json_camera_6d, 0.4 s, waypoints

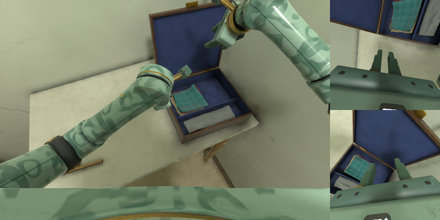R 163 -250 547, -25 -11 96, 42 -91 0, 50. L -18 -66 540, 3 -8 100, 29 95 7, 16. Base. Head 0 58. Camera 669, 0 -53 -85
{"right": {"position": [0.163, -0.250, 0.547], "rotation": [-0.875, -0.402, -0.271, 0.417, -0.909, 0.001], "gripper": 0.050}, "left": {"position": [-0.018, -0.066, 0.540], "rotation": [0.957, -0.287, -0.052, 0.290, 0.955, 0.069], "gripper": 0.016}, "base": [0.000, 0.000, 0.000], "head": [0.001, 1.012]}

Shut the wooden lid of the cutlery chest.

{"right": {"position": [0.150, -0.289, 0.545], "rotation": [-0.738, -0.605, -0.300, 0.624, -0.780, 0.039], "gripper": 0.078}, "left": {"position": [-0.062, -0.056, 0.537], "rotation": [0.941, -0.339, 0.012, 0.338, 0.940, 0.034], "gripper": 0.040}, "base": [0.000, 0.000, -0.001], "head": [0.001, 1.012]}
